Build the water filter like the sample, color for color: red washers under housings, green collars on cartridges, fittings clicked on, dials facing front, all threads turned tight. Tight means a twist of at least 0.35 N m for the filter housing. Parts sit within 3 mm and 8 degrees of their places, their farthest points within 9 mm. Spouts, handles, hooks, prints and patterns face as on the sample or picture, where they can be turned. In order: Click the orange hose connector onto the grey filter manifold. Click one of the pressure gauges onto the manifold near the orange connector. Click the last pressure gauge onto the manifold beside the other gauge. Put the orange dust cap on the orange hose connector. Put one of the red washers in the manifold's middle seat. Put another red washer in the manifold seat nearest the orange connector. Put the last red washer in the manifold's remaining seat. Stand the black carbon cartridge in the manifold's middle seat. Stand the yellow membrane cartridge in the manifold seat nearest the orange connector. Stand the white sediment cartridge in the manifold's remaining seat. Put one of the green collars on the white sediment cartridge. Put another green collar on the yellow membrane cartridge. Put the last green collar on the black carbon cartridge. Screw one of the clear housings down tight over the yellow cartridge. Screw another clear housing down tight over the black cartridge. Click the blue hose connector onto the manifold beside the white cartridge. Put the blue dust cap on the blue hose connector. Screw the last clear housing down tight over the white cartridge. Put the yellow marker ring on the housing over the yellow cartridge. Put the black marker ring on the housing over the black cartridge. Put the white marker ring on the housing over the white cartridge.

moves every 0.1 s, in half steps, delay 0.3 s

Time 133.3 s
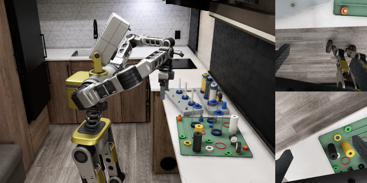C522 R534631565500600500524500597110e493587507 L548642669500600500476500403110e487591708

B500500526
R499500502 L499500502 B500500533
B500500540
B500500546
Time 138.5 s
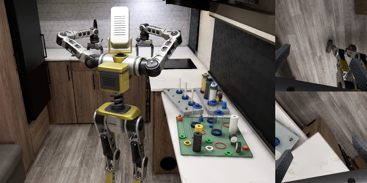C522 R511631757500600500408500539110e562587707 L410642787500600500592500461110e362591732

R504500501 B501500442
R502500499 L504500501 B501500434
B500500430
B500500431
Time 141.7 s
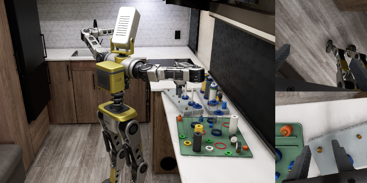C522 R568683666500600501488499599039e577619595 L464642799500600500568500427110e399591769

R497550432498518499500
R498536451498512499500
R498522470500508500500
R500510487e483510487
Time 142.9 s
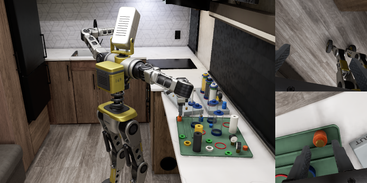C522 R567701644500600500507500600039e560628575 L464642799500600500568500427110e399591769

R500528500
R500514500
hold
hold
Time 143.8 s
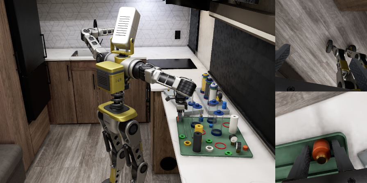C522 R567711644500600500506500600038e563627578 L464642799500600500568500427110e399591769

R501492502
R503478505
R509458517
R523438536
R535438556500502500500
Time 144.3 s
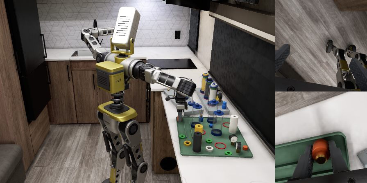C522 R567709644500600500506500600028e563627577 L464642799500600500568500427110e399591769

R547452574
R547470581500502500500
R545490574500502500500
R535502556500502500500
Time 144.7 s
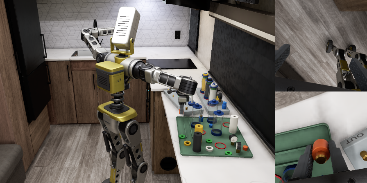C522 R572698653500600500507500600028e571625586 L464642799500600500569500427110e399591769

R522506538
R511504520
R504502507
hold
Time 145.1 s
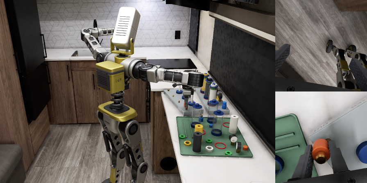C522 R581696668500600500509500600028e580622599 L464642799500600500568500427110e399591769

hold
R501506498
R499514496
R499518496
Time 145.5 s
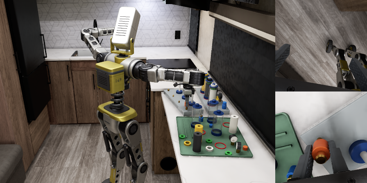C522 R582696670500600500509500600028e580622600 L464642799500600500568500427110e399591769

R501520498
R500520500
R500520500
R500520500
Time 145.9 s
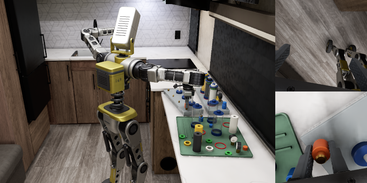C522 R582699669500600500509500600028e581623600 L464642799500600500568500427110e399591769

R500518500
R500518500
hold
hold
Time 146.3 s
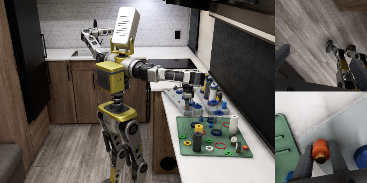C522 R582702669500600500509500600028e581623601 L464642799500600500568500427110e399591769

hold
R500524500
R500528500
R500530500
R500532500
R500534500
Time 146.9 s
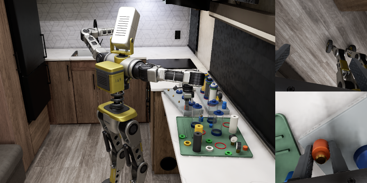C522 R582702669501600500509500600029e581623601 L464642799500600500568500427110e399591769

hold
R500534500
hold
hold
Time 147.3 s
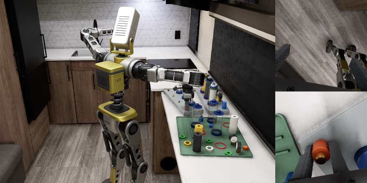C522 R582703669501600500509500600028e581624601 L464642798500600500568500427110e399591769

R502510501
R499514502
R499510502
R499506502
hold
R499504502
hold
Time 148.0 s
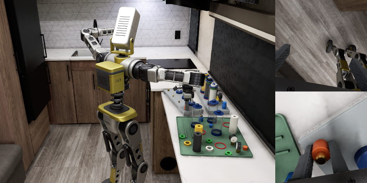C522 R582703669500600500509500600028e581624601 L464642799500600500568500427110e399591769

hold
R500500500500500500500
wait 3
R500500500500500500511
hold
hold
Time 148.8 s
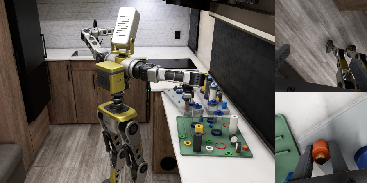C522 R582703669500600500509500600028e581624601 L464642799500600500569500427110e399591769

hold
R500496500
R500482500499500502500
R502460499499502502500
R506430493500504500500
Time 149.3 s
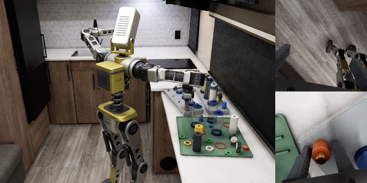C522 R582703669500600500509500600039e581624601 L464642799500600500568500427110e399591769

R516414480501510498500
R534422456499520498500
R550438438499530496500
R558450425499536496500
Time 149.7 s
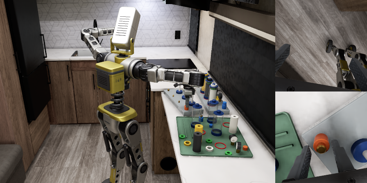C522 R583691668500600500511500599039e578621596 L464642799500600500568500427110e399591769

R559454420497538495500
R558456417495538494500
R558460417495538494500
R555466414497538495500
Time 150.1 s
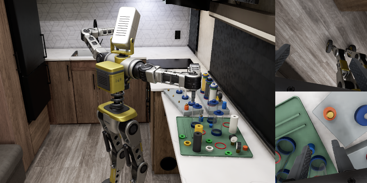C522 R593678654503600500533500594039e570623584 L464642799500600500568500427110e399591769

R553474413497538495500
R551484413495538494500e474516482
R547492412495538496500e480516484
R543494411495538496500e481512486
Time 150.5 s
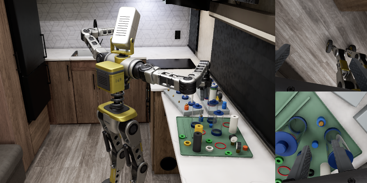C522 R605670636506600496558500581039e563625577 L464642799500600500568500427110e399591769

R542496408495538496500e484510489
R540498408493538496500
R536502406493538496500
R532506405495538496500
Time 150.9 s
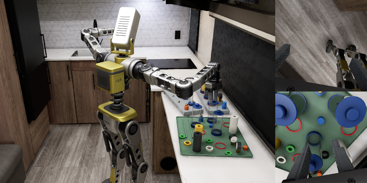C522 R616668617507599491579500561039e559628574 L464642799500600500568500427110e399591769

R530516405494538498500
R529532404494538498500
R526548405492536498500
R524556407492536498500
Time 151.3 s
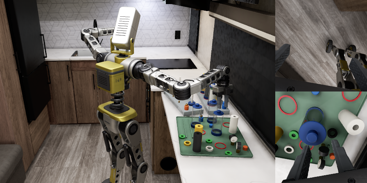C522 R623669596505599486593500536039e557629573 L464642799500600500568500427110e399591769

R523558409494536498500e508500507
R521560408494536498500e517500513
R520558412494534498500e525496520
R518550424496530499500
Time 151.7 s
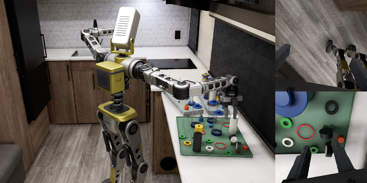C522 R628679576501598480600501509039e558628573 L464642799500600500568500427110e399591769

R514540438496524499500
R511526457496516499500
R507514475498508499500
R505506491
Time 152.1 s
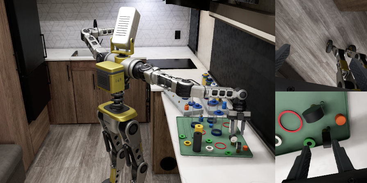C522 R632690558496597478599501485039e564627579 L464642799500600500568500427110e399591769

hold
hold
R499514504498502499491
R498528506
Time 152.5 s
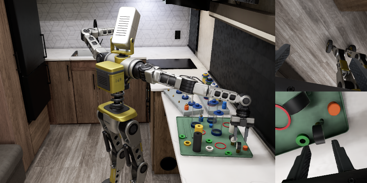C522 R633693553495597477598500479039e567626581 L464642799500600500568500427110e399591769

R499542504
R500552500
R500544500
R500528500
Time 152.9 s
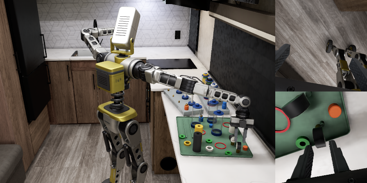C522 R633697554495597476598500478030e568626582 L464642799500600500568500427110e399591769

R500514500
hold
hold
hold
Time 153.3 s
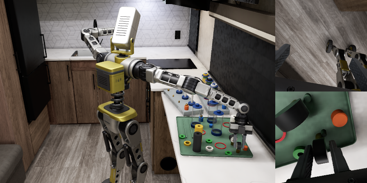C522 R633705554495597476598500478030e571627586 L464642799500600500568500427110e399591769

R500500500500500500479
hold
hold
hold
R500490500
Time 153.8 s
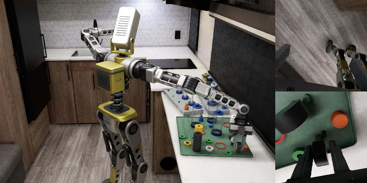C522 R633706554495597476598500478018e571627586 L464642799500600500568500427110e399591769

R499476502
R494454513
R487428530500498500500
R482416545500496500500
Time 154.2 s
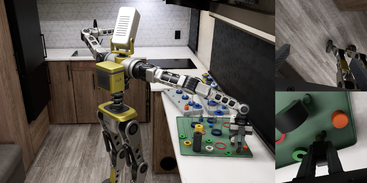C522 R633704554495597476598500479018e570626584 L464642799500600500568500427110e399591769

R474416559500494500500
R471422571500494500500
R467428576499494502500
R465432581499492502500
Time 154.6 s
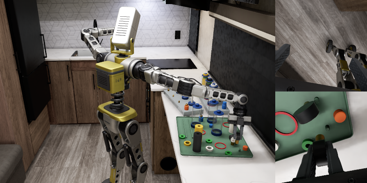C522 R630689561496597476598499481018e560628575 L464642799500600500569500427110e399591769

R463434583499492502500
R462438585499492502500
R461446589501492502500
R461462595501490502500
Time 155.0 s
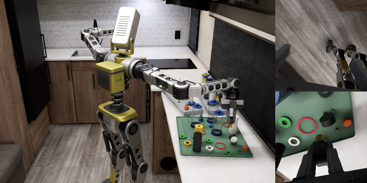C522 R623673577498597475599498486018e555628572 L464642799500600500569500427110e399591769

R460482601501490502500
R457496604501490504500
R455500603501490504500
R454502605501490502500
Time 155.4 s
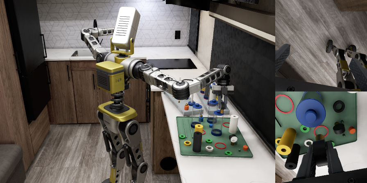C522 R615663596500597475600498492018e557627573 L464642799500600500568500427110e399591769

R456504606501490502500
R457508604499490502500
R457516602499490502500
R458526600501490502500
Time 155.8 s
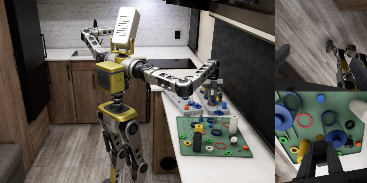C522 R606663618501597475600499499018e563625577 L464642799500600500568500427110e399591769

R458532598501490502500e545482553 Le500500500
R459538596502490501500e545482559
R459538594502490501500e544482569
R457542594499492502500
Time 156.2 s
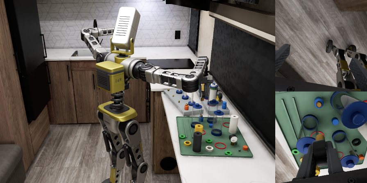C522 R597667639502597475600500506018e573621588 L464642799500600500568500427110e399591769

R461540595500492500500
R461542595502490501500
R461540595502490501500
R461540595502492501500
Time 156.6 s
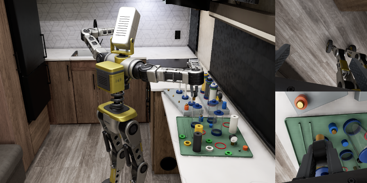C522 R588675660504597475599500513018e582618604 L464642799500600500568500427110e399591769

R461540595502492501500e518506601
R464538587500492500500e510508601
R466532578500492500500e503508588
R474526559502494501500
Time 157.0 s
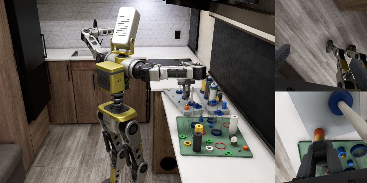C522 R580684680505597475598500520018e588620626 L464642799500600500568500427110e399591769

R484516539502496499500
R492508521
R496502507
hold
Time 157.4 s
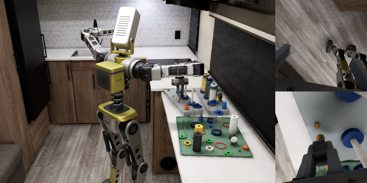C522 R574691695506597476597500525018e588621641 L464642799500600500568500427110e399591769

hold
hold
R500506500
R500512500
R500518500
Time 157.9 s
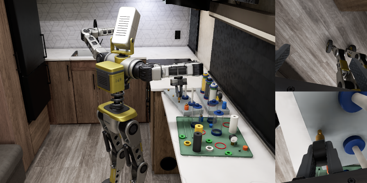C522 R573691697507597476597499525018e588622642 L464642799500600500568500427110e399591769

R500518500
R500518500
R500520500498498501500
R500520500
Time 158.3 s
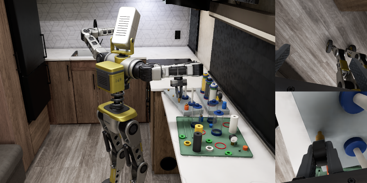C522 R573694697507597476597499525018e588623643 L464642799500600500568500427110e399591769

R500518500
hold
hold
hold
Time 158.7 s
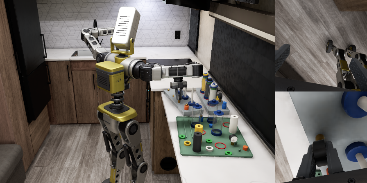C522 R573697697507597475597500526018e588625644 L464642799500600500568500427110e399591769

hold
R501518498
R501522498
R501528498
R500532500
R500534500
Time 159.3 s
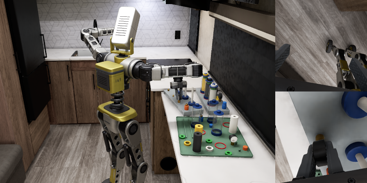C522 R573697697507597475597500526018e588625644 L464642799500600500568500427110e399591769

R500536500
hold
hold
hold
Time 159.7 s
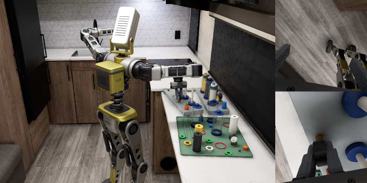C522 R573697697507597475597500526018e588625644 L464642798500600500568500427110e399591769

hold
R502508501
R500512500
R500508500
R500502500
R500500500
hold
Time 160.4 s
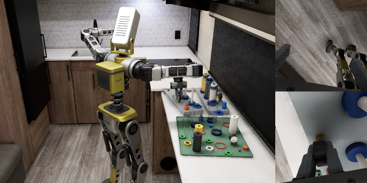C522 R573697697507597475597500526018e588625644 L464642799500600500569500427110e399591769

hold
R500500500500500500535
hold
hold
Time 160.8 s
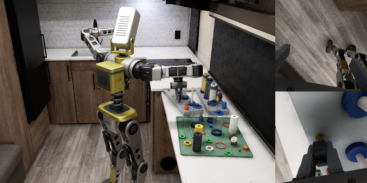C522 R573697697507597475597500526018e588625644 L464642799500600500569500427110e399591769

hold
R500498500
R500484500
R500464500
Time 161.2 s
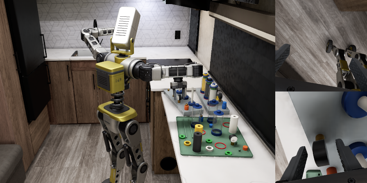C522 R573697697507597475597500526053e588625644 L464642799500600500569500427110e399591769

R502434494
R503412484
R508408465502502501500
R513418441504502501500
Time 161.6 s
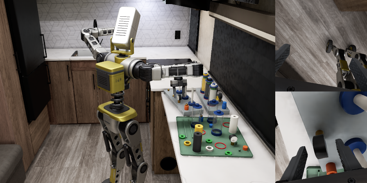C522 R573689697507597475597500526053e588621642 L464642799500600500568500427110e399591769

R520440418503504503500
R522462404503504503500
R524480397504504501500
R527488395504504501500
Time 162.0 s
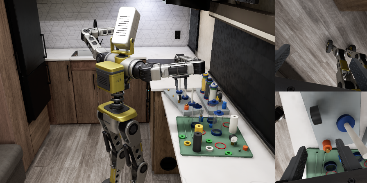C522 R576672685506597478597500524053e587615627 L464642799500600500568500427110e399591769

R529492396504504501500
R529496394504504501500
R533498395506504502500
R537498398506504502500
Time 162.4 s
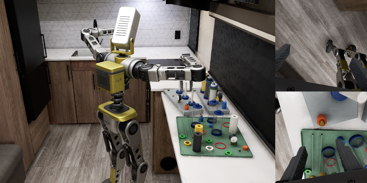C522 R582668663504598481598500521053e581618601 L464642799500600500568500427110e399591769

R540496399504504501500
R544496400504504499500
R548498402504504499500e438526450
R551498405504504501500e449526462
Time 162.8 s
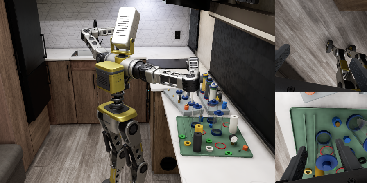C522 R589668640502599486598500519053e566624580 L464642799500600500569500427110e399591769

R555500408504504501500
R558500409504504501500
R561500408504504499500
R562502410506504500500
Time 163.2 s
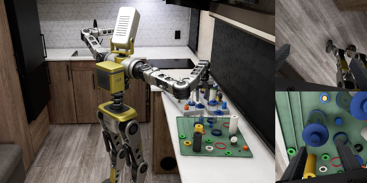C522 R600667620501599490599500515053e555629571 L464642799500600500568500427110e399591769

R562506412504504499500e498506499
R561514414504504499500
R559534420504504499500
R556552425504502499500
